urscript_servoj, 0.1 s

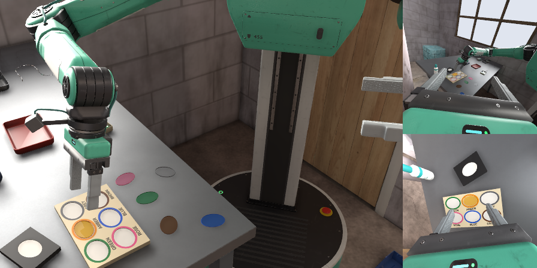R joints 58 53 -64 103 -123 83 85, 636 -323 88, 32 -6 -95, -61 -77 -16, 78. L joints 36 25 -8 99 -67 84 -46, 582 150 326, -4 -100 -7, -100 4 5, 110. Torso joints 634. Camera 1144 53 633, -79 -22 -57, -27 96 0
servoj([1.0188, 0.9264, -1.1155, 1.7964, -2.1543, 1.4489, 1.4832]) # right
rq_move(75) # right
servoj([0.6351, 0.4418, -0.1311, 1.7317, -1.1742, 1.4611, -0.7973]) # left
rq_move(0) # left
set_torso([0.634])

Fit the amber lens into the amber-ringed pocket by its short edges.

servoj([0.9761, 1.0214, -1.1116, 2.0072, -2.3433, 1.3764, 1.6292]) # right
servoj([0.6352, 0.4414, -0.1319, 1.7297, -1.1751, 1.4612, -0.7987]) # left
